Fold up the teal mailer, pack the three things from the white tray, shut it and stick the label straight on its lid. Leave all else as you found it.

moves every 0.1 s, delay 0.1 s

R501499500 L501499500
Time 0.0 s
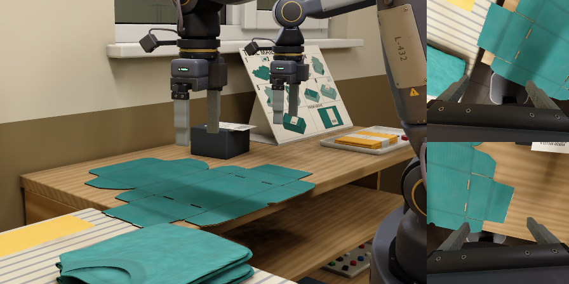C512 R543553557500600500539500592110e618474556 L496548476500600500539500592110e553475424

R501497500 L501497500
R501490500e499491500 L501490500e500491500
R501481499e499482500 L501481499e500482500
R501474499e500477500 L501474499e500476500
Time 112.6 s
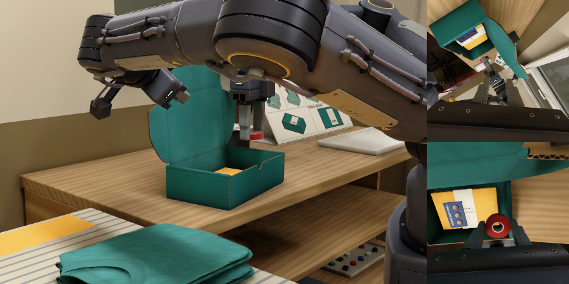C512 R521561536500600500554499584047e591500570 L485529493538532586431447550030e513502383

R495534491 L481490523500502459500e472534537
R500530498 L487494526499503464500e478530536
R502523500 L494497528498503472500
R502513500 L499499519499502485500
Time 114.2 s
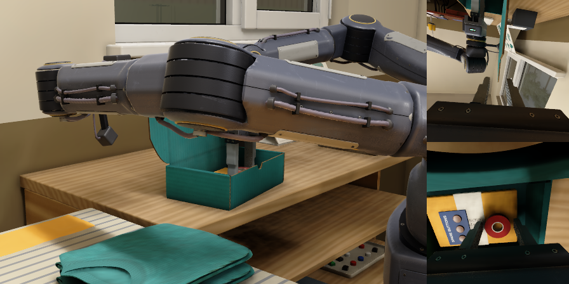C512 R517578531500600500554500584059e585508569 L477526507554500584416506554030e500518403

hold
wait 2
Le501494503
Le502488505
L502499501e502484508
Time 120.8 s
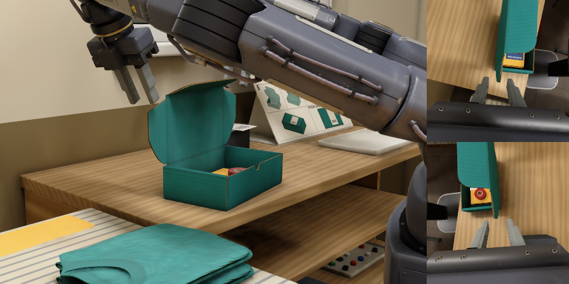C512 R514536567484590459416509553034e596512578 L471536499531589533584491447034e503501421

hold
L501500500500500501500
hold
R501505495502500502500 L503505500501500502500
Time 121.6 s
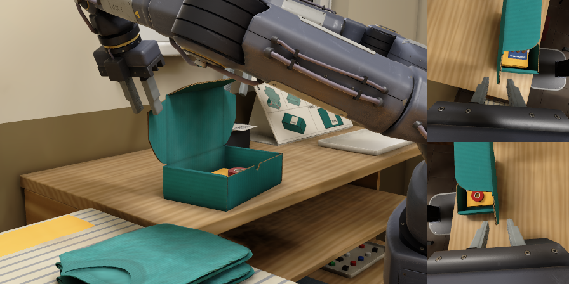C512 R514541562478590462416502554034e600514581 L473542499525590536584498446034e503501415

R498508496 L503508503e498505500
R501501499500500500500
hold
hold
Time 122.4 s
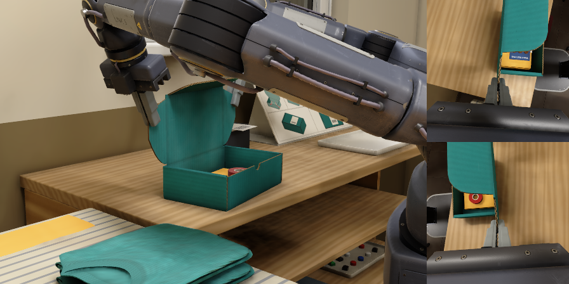C512 R512546561477590462416501554002e601517582 L474546501524590537584499446002e503503414

R506499495501520501500 L508500497500480501500
R509499490501534502500e533489510 L513500496500466501500
R511499486501544502500e536482507 L517500496501456501500
R510499483501549503500e532462497 L519500498501451501500
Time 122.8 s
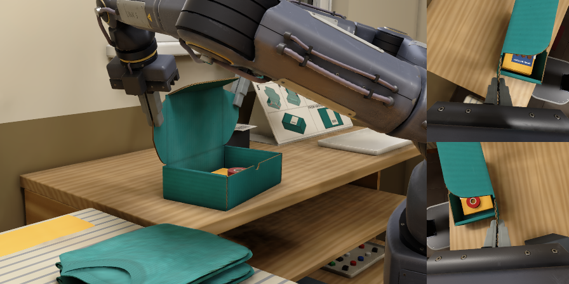C512 R514546559468590470432500573002e608514584 L477546500513590542595500469002e507498406

R507500482501548503500e524437481 L520500501501451501500
R505500482501547503500e511424465 L518501503501453501500
R502500483500544502500e497437461 L516501505501456500500
R500500484500542502500e484458465 L515501507502458500500
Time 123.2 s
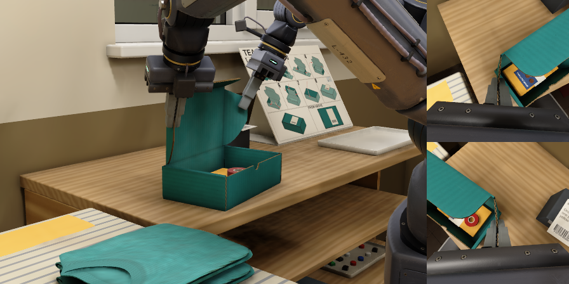C512 R518546552453588499495498600002e619492578 L484546500480588543592502538002e521478402

R497500486500540502500e475475471 L513501508502460500500
R497501487500540503500e470484475 L511501509503461500500
R501503489502528508500 L511504504506472505500
R508507491507513514500 L512507498510487512500
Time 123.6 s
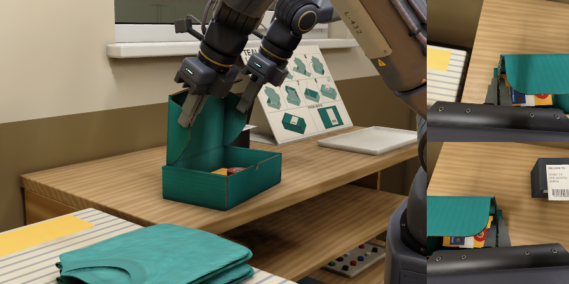C512 R517547546457587526551500586002e611479565 L489547503458586528556501583002e529468415

R513510492511503518500 L513511492511497517500
R514512492512500518500 L512512491511500518500
R513513494513499518500e491503500 L511514490510501519500
R512515495515497518500 L510516490510503520500
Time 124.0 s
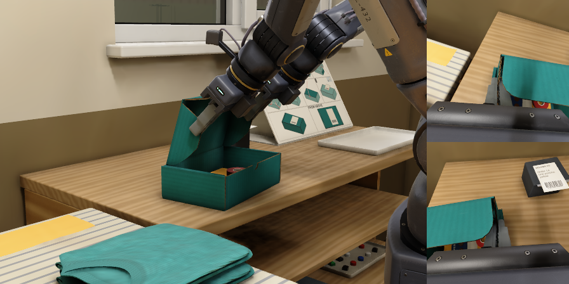C512 R521550543441570541559503580002e611474561 L494551501438570535547498588002e535464417

R511515496514496517500 L509515492509504520514
R506509497508498511500 L505509496506502511500
hold
R501499499500500500500 L500499500500500500500
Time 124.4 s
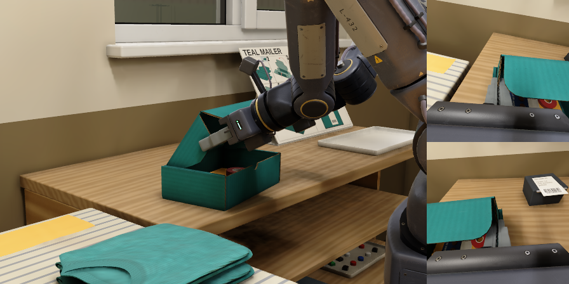C512 R525556541426547548555501584002e603480563 L498556498425547547553499585009e528469421

L505499497
L522500487
L533500477497501500500
L518495474488506499500e524485472
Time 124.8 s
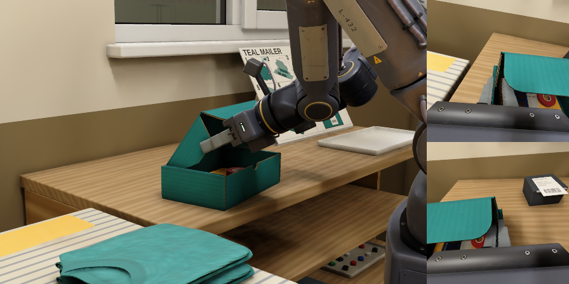C512 R525556541426547548555501584002e603480563 L501556496425547547553499585016e529468421

L495490474478511498500e541478457
L483486474473514497539e555475461
L485483482476514497500e551480475
L491480494482513497500
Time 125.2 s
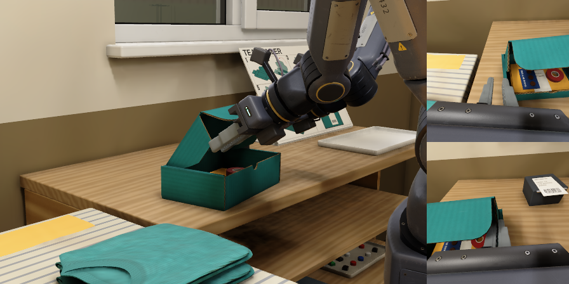C512 R525556541426547548555501584002e603480563 L502553485432561542563519575016e544460408

L494480500484512497500
L494480501484512497500
L494480500484512497500
L497480505483514496500
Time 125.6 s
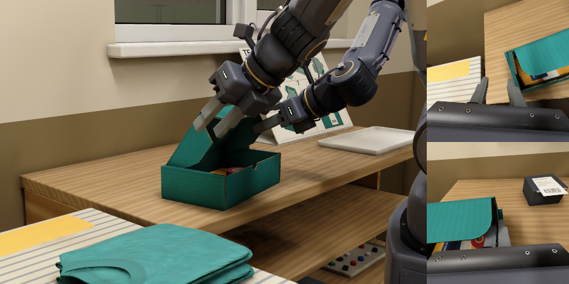C512 R525556541426547548555501584002e603480563 L498545484442573536576532557043e555457403

L502479516480519494500
L507479526477524492500
L512482535475529490500e458513527
L517490544473536487500
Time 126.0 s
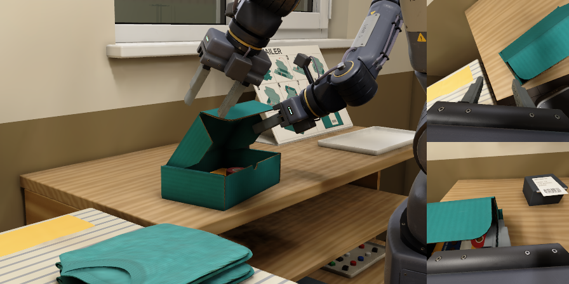C512 R525556541426547548555501584002e603480563 L498536490456585528589538526055e551458406

L521499551474541484500
L525508553476544482500
L521510540483536484500
L512507521491520491500
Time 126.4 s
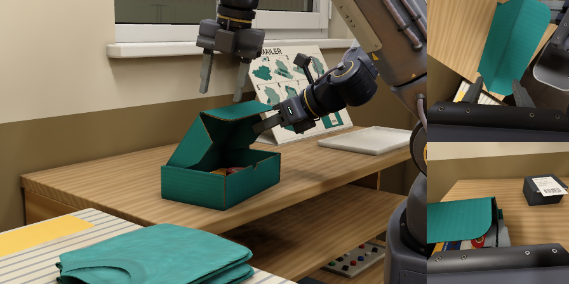C512 R525556541426547548555501584002e604480563 L506535509487599509592516463055e529468427

L503501504
hold
L500499499500500500500
hold
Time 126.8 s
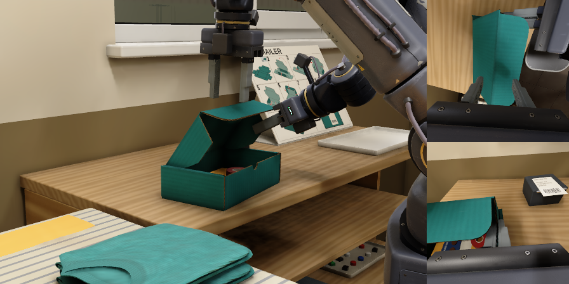C512 R525556541426547548555501584002e604480563 L509537515496600503584505447055e525473436

hold
Re499506506
Re499517516
Re498528524
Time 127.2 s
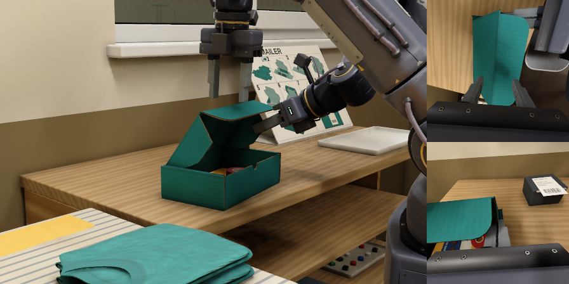C512 R525556541426547548555501584002e604480563 L509537515496600502584504446055e525473436

Re498534526
Re498538525
Re498541523
Re498543521
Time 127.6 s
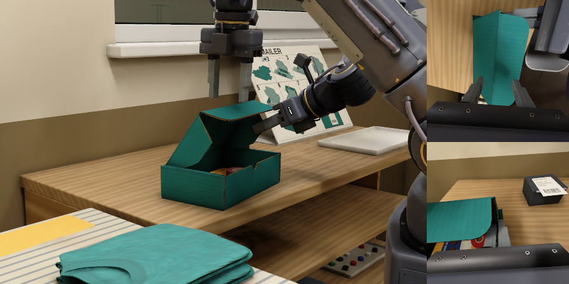C512 R525556541426547548555501584002e603493573 L509537515496600502584505446055e525473436

Re498537516
hold
hold
hold
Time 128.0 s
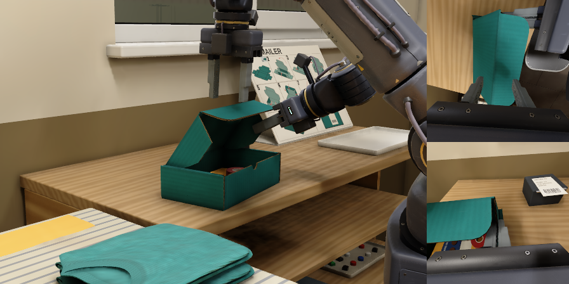C512 R525556541426547548555501584002e602506579 L509537515496600502584505446055e525473436

L503510498
L504519498
L504519497
R501499499500500500514 L503512497
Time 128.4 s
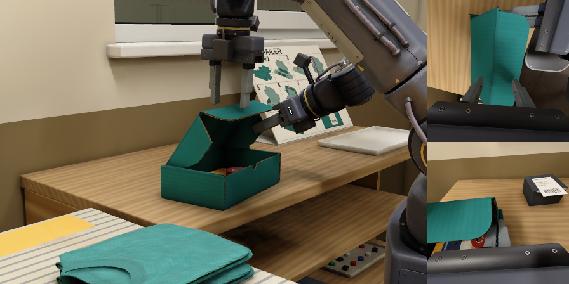C512 R525556541426547548555501584002e602506579 L510541515496600502584504446055e524474436

L503506498
hold
hold
L501500499
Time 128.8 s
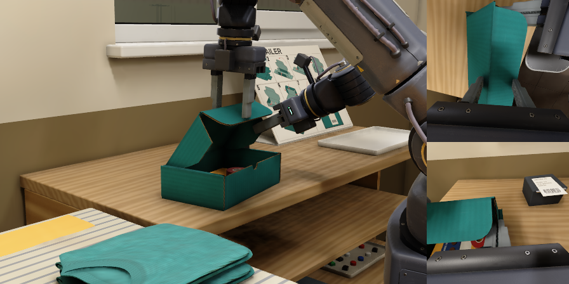C512 R525556541426547548555501584003e602506579 L511544514496600502584504446055e524474436

hold
R503500498
R517501488e495503499
R532502482502499499500
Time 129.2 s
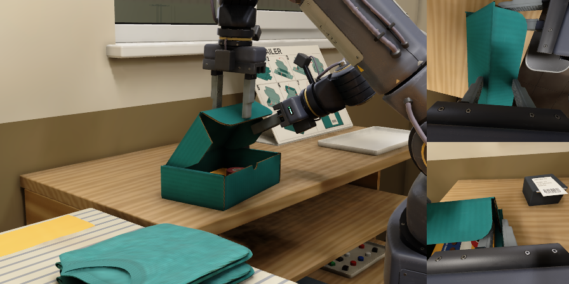C512 R525556541426547548555501584016e602506579 L511544514496600502584505446055e524474436

R534499504512492491500
R527496535523484483524 L500501500501500501500
R519495554529479478500 L498506501504500506500
R513497559531478477500 L496513502506500511500
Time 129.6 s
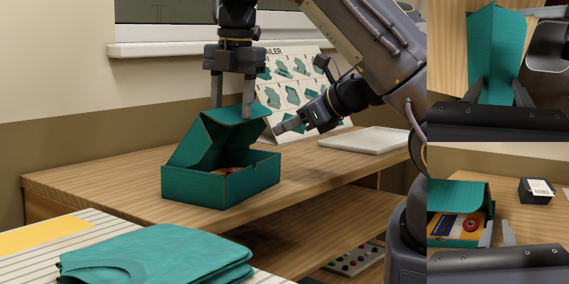C512 R537556543426548548544481588016e613499580 L510544514496600503584505446055e524474436

R505500560531477476500 L496518502505500509500
R497502559530477476500 L497520502e494506501
R490505557530476477500 L498520501
R484507556530475478500 L499519499
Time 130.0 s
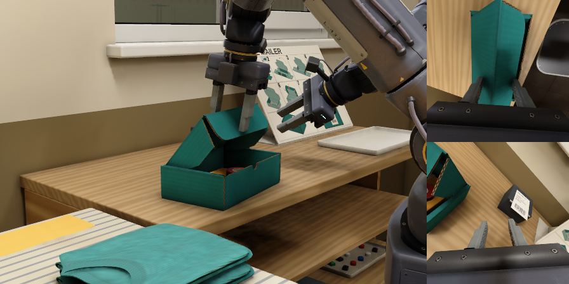C512 R540556568429553546502436577040e639483573 L509551515485599509583517447055e524473434

R478512551529475478500 L501517498
R475514544527477479500 L503516497
R482511526518485487500 L505513496
R493504508507494495500 L506511495500500499506
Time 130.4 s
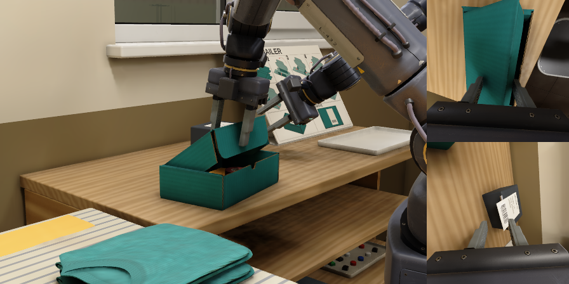C512 R532561590431557544457418539040e635481571 L509558515485598509583518447055e523475435

R499500498 L507511494
L508511493
L509510493497500495500
L509509493494500491500
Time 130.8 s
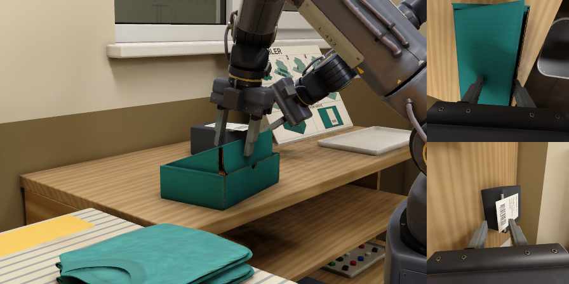C512 R530562593431557544452418531040e633481572 L512562514485598510583518447056e523475435

L508510494493500490500
L507511495494500491500
L504511496496500493500
L502510498
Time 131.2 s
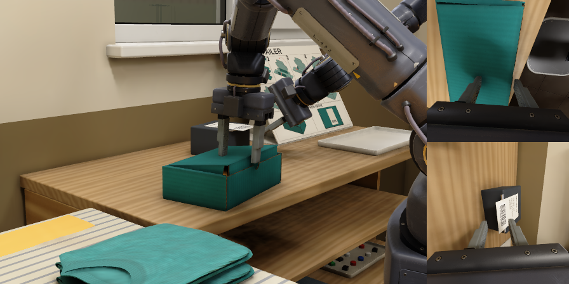C512 R530562593431557544452418531040e633481572 L515566512496600502584505446062e520478437

L501507498498500498500
hold
hold
L501501498500500499500
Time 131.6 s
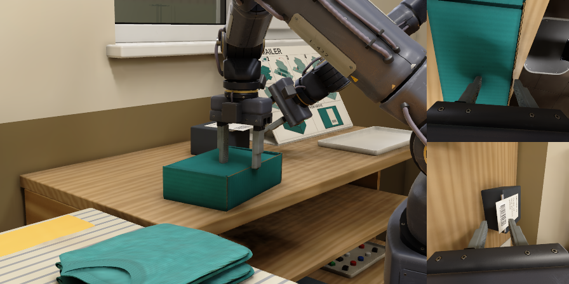C512 R530562593431557544452418531040e633481572 L515568512499600500584501446062e518480439

hold
R500499498
hold
hold
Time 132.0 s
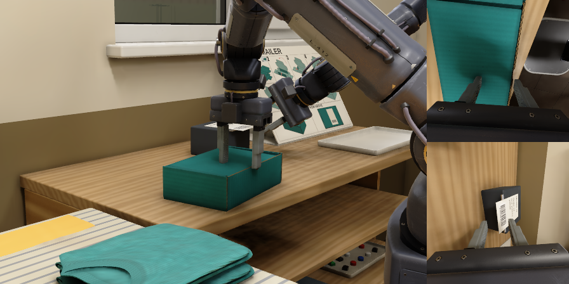C512 R529562592431557544452418531040e633481572 L515568512499600501584501446062e518480438

hold
R491503504
R481506509501499500500
R480505510
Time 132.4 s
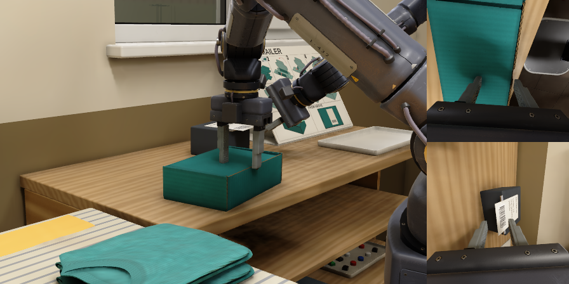C512 R527563594431557544452418531040e631482572 L515568511499600501584501446061e518480438

R485501508500500500460
R492499504
hold
hold
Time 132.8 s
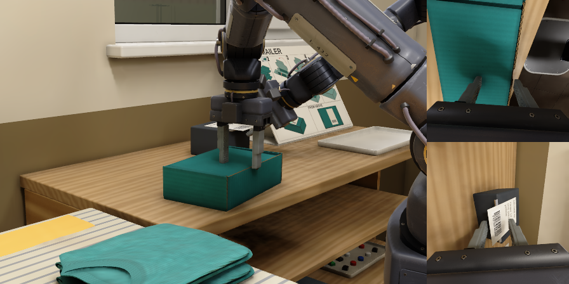C512 R521564597431557544452418531034e626485574 L515568511499600501584501446061e518480438

hold
hold
hold
hold
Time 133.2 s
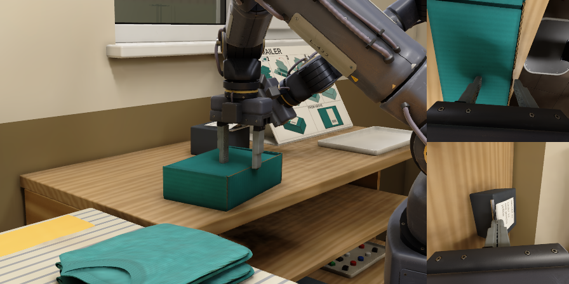C512 R521562597430556544453417530000e626485574 L515568511499600501584501446062e518480438

R502504498 L501500498
R501499499 L501492498
R500492500 L500482499500497498460
R497478502499500498500 L497477500504482496460
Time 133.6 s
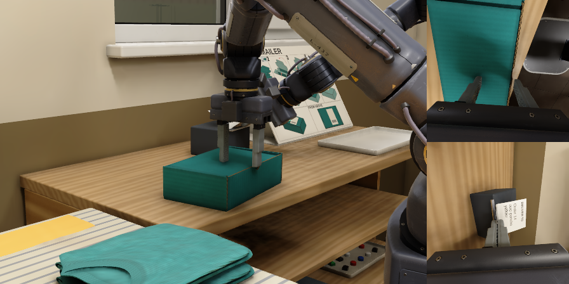C512 R521562597430557544452418531000e626485574 L515566511500600500584500446061e519480438

R493464500499499498500 L492477501507466493460
R493457485 L487481501509458490500
R495458466499500499500 L483485502509457488500e498499483
R497467449 L481487502507456486460
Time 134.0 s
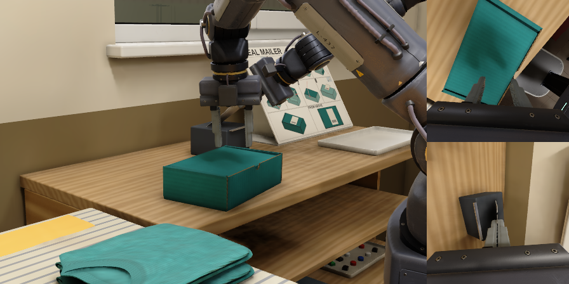C512 R518548594431558543451419531000e626474565 L511558512508599512599493491040e521477433

R497481441499501498500 L480488503506458485467
R496491438 L480490504505459483500
R495495436 L479492504504459481500
R495498436e480500495 L479492504503460480500
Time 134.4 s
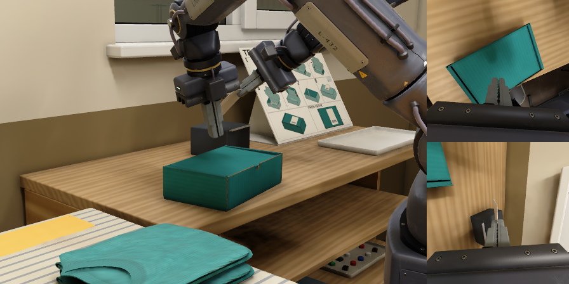C512 R516540570433560543449420532000e624467556 L502554514519594528583469547000e520477427

R495500436499500499500 L481492504502464480500
R495503435 L488495502501476486500
R495504436 L496498500
R496506436
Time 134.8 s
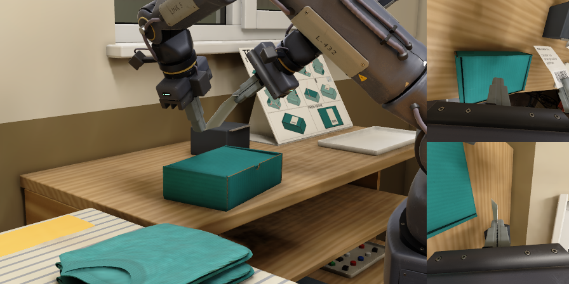C512 R514541543433561542449421533000e615467553 L496551515526588540547453575000e517479426

R496506441
R498505460
hold
R501500500
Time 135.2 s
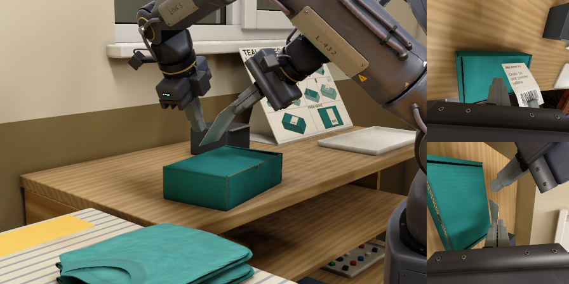C512 R512543523433561543449421533000e601469546 L495551515526588540547453575000e517479426

hold
hold
hold
hold
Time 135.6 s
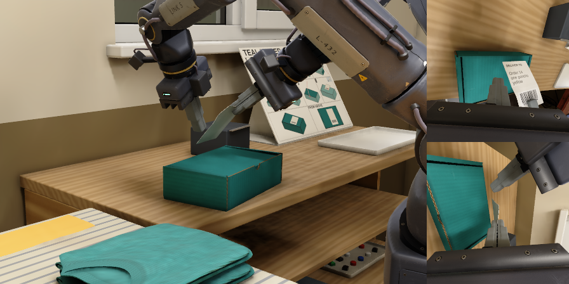C512 R512543524433561542449421533000e600469546 L496551515526588540547453575000e517479426

R501499501
hold
hold
hold
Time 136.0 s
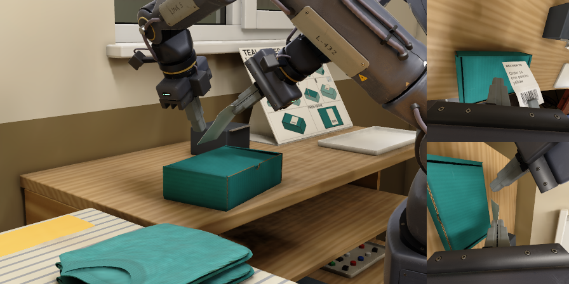C512 R512543524433561542449421533000e600469546 L496551515526588540547453575000e517479426

R501508500500499500500
R501517500 L502500501
R502518500 L505504509
R504513498 L509508517
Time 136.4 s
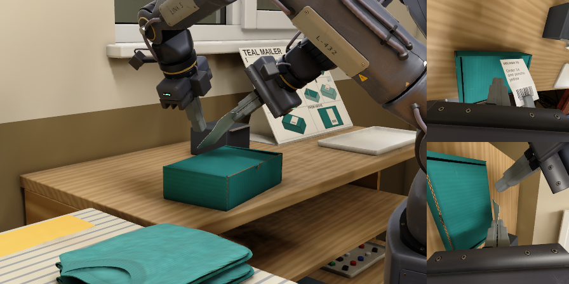C512 R512548524433561542448421533000e599470547 L496552516526588540547453575000e517479426

R508512496e492506502 L512511522
R511514494e491507502 L512512522500499500500
R511517493 L512513521
R510519493 L512514519
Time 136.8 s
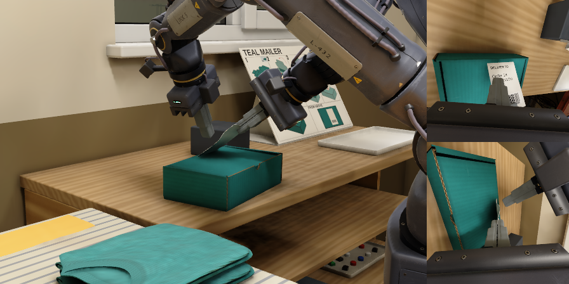C512 R515553522433561542448421533000e595472547 L500556524526588539547453575000e516481432

R508519495 L511516518
R507519496 L510517516
R505517498 L506519510e494511509
R503514498 L503518503e493511504
